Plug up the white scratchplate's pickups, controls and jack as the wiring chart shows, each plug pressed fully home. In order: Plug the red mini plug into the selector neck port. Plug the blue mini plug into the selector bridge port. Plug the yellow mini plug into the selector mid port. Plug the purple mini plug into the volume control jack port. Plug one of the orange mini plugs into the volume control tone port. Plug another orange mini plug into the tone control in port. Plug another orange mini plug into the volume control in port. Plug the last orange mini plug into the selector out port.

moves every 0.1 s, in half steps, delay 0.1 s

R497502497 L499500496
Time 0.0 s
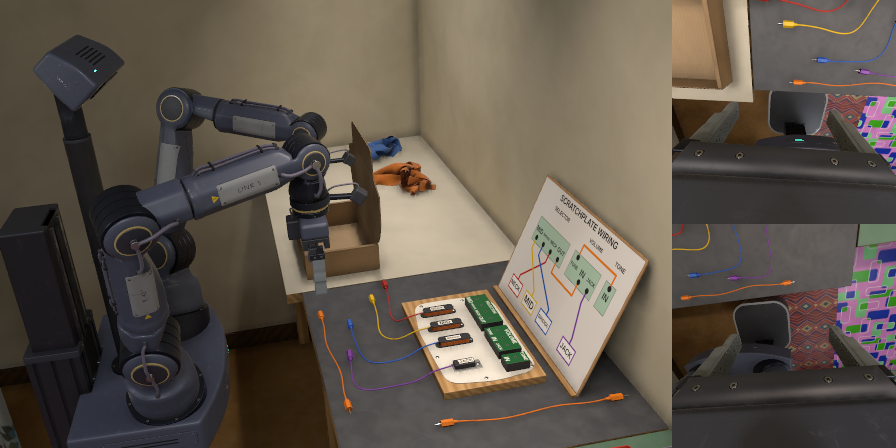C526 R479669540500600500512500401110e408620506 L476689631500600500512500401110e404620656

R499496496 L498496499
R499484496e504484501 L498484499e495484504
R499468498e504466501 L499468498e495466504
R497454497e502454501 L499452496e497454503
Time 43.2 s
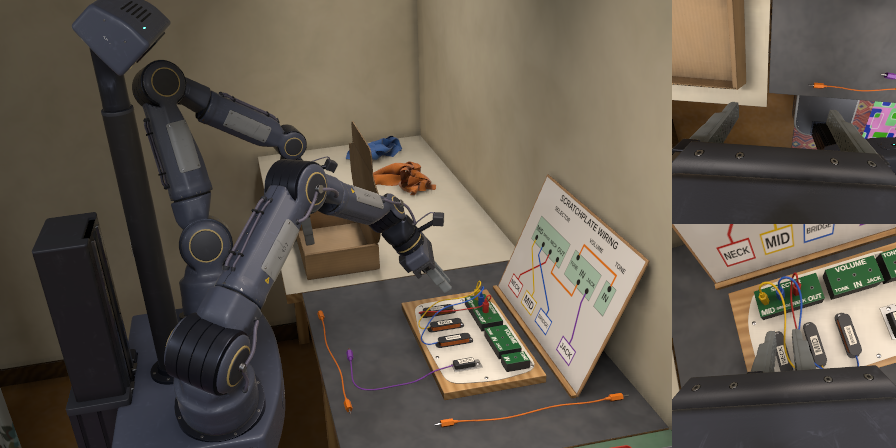C526 R546720604554584495491501400022e473631555 L469698642508600501515500401110e403597620

R442494462509542541500
R442496462511542540500
R442500462513542540500
R440504463517544539500
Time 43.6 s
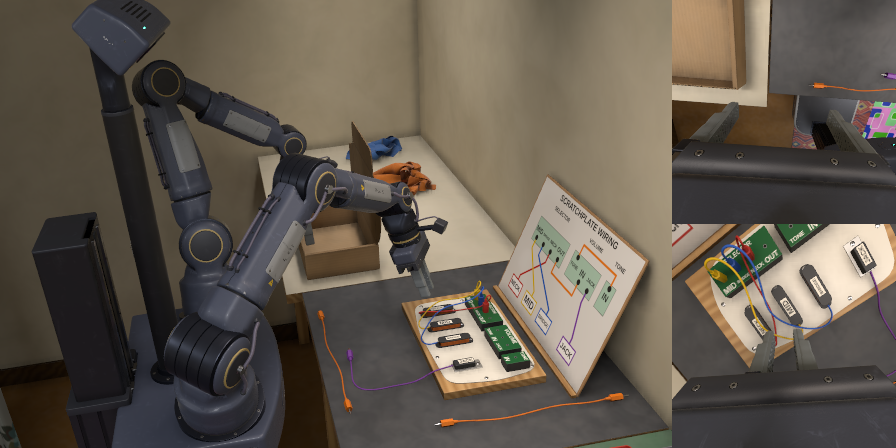C526 R534718597526596490462501408022e477626548 L469698642508600501515500401110e403597620

R442506462521544538503
R442508462524544535500
R442512462526544534500
R442516462527542530500
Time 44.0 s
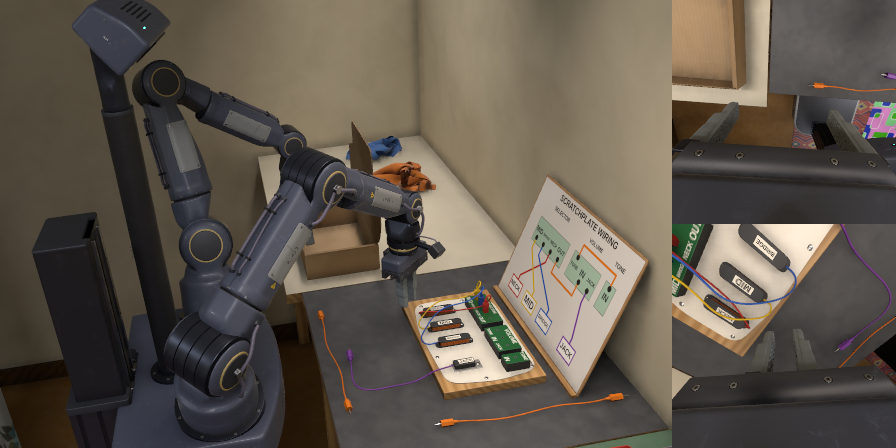C526 R522720590500600502435501424025e482621537 L469698642508600501515500401110e403597620

R442520462529542529500
R442520462532542526500
R442524464534542524500
R440526463537542521500
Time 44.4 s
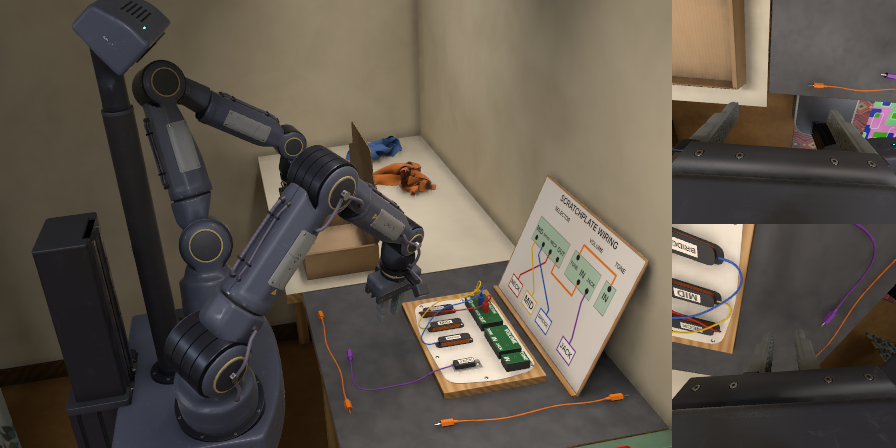C526 R510723583484595526415501447025e486615523 L469698642508600501515500401110e403597620

R442528464536540517500
R444530464537540515500
R447532467536538511500
R454528469531534508500
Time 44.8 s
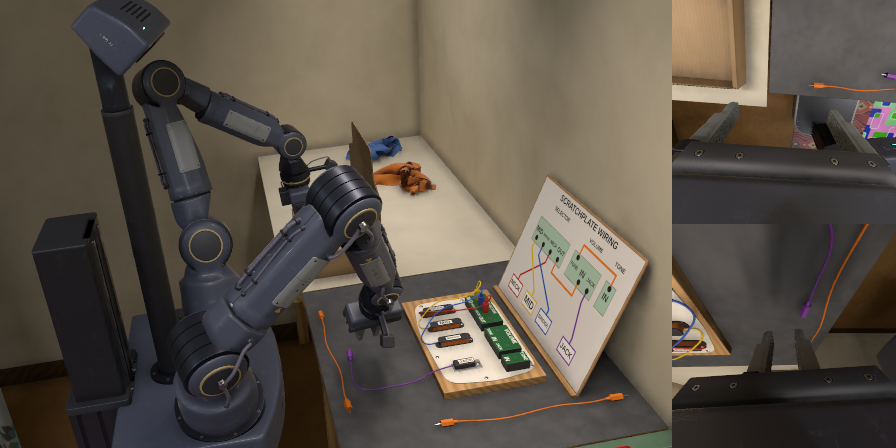C526 R498729576486583554403501474025e494617502 L469698642508600501515500401110e403597620

R462522475526528505500
R472518481519520503500
R482512488515514502500
R490506494
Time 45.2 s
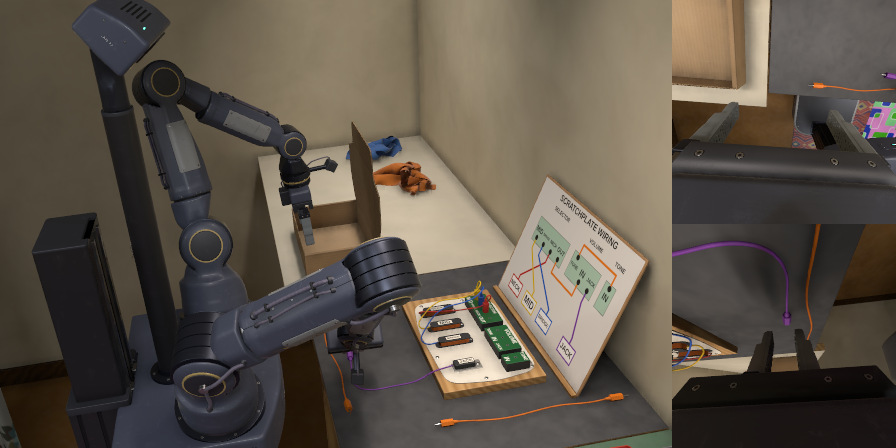C526 R491733571495572569400500492025e506634478 L469698642508600501515500401110e403597620

hold
hold
hold
hold
R498502501
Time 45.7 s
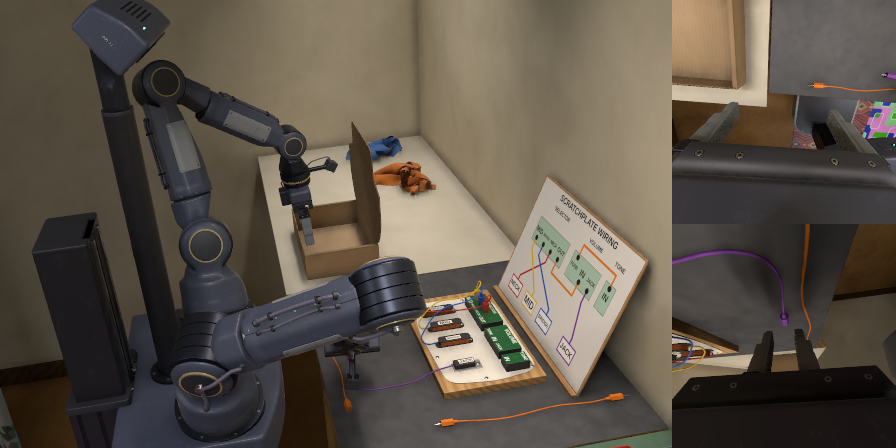C526 R491734570496571571400500494025e508640473 L469698642508600501515500401110e403597620

R498510509500502500500
R496522524
R495532535500502500500
R494538539
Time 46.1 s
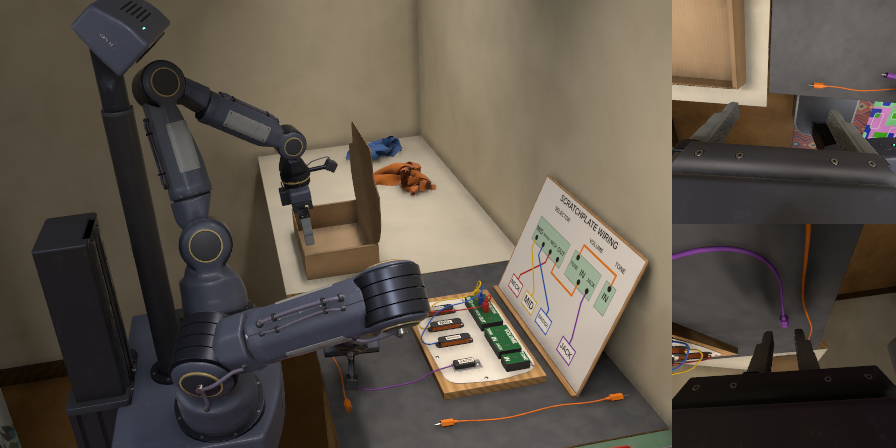C526 R490736574496571571400500495025e509642475 L469698642508600501515500401110e403597620

R496536530500502500500
R497530518
R500520506
hold
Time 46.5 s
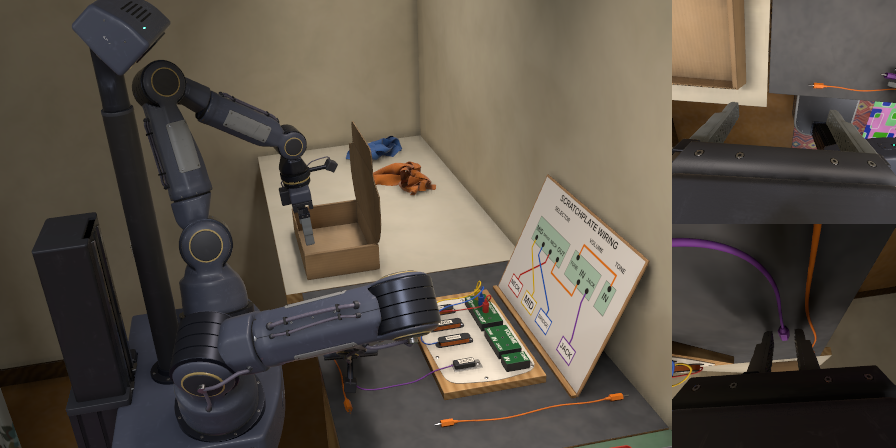C526 R490743579497571571400500496025e514651482 L469698642508600501515500401110e402597620

hold
hold
R498502499500500500475
hold
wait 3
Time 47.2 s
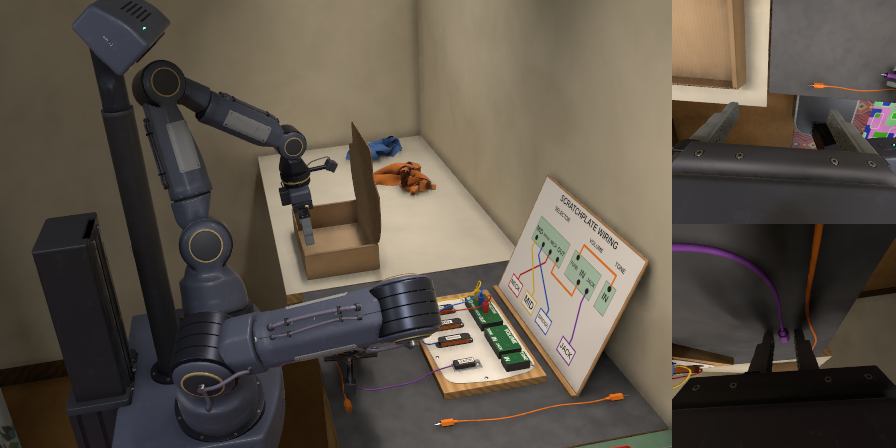C526 R490743579497571571400500496017e514652482 L469698642508600501515500401110e403597620

hold
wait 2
R500484500
R501464498498498499500
R507448488487492497500
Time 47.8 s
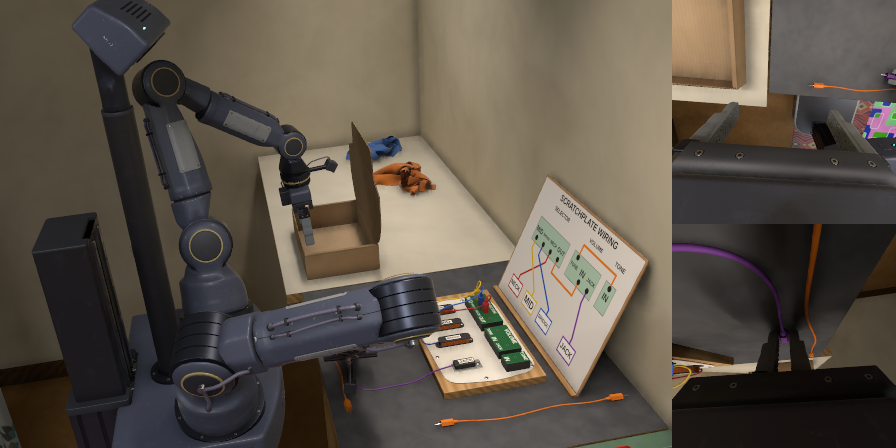C526 R490742579497571571400500496012e514651482 L469698642508600501515500401110e403597620

R513442480477484498500
R520434476470476496500e381314594
R522432473465474493500e366344591
R529434469460472490500
